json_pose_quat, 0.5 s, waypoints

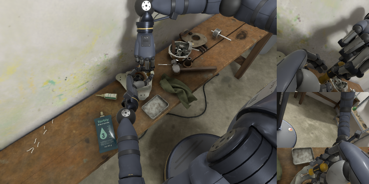R 491 61 192, 0 0 -100, -76 66 0, 14, tips 15 32 124, 24 60 125, 6 62 125, -10 42 56, -22 41 51. L 493 68 149, -3 -100 -8, -100 3 0, 29, tips 15 -24 125, 23 -69 125, 7 -69 125, -10 -40 65, -22 -40 57. Base. Camera 137 405 783, 41 -33 -85, -66 -75 -3
{"right": {"position": [0.491, 0.061, 0.192], "rotation": [0.001, -0.415, 0.910, 0.001], "gripper": 0.014, "thumb": [0.015, 0.032, 0.124], "index": [0.024, 0.060, 0.125], "middle": [0.006, 0.062, 0.125], "ring": [-0.010, 0.042, 0.056], "little": [-0.022, 0.041, 0.051]}, "left": {"position": [0.493, 0.068, 0.149], "rotation": [0.488, 0.511, -0.526, 0.473], "gripper": 0.029, "thumb": [0.015, -0.024, 0.125], "index": [0.023, -0.069, 0.125], "middle": [0.007, -0.069, 0.125], "ring": [-0.010, -0.040, 0.065], "little": [-0.022, -0.040, 0.057]}, "base": [0.000, 0.000, 0.000]}

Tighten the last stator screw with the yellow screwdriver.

{"right": {"position": [0.491, 0.059, 0.191], "rotation": [0.000, -0.081, 0.997, -0.002], "gripper": 0.000, "thumb": [0.016, 0.042, 0.122], "index": [0.023, 0.054, 0.123], "middle": [0.006, 0.057, 0.123], "ring": [-0.011, 0.042, 0.056], "little": [-0.021, 0.041, 0.051]}, "left": {"rotation": [0.488, 0.511, -0.527, 0.473], "gripper": 0.030, "thumb": [0.015, -0.024, 0.124], "middle": [0.007, -0.070, 0.125], "ring": [-0.010, -0.040, 0.066], "little": [-0.022, -0.040, 0.058]}}
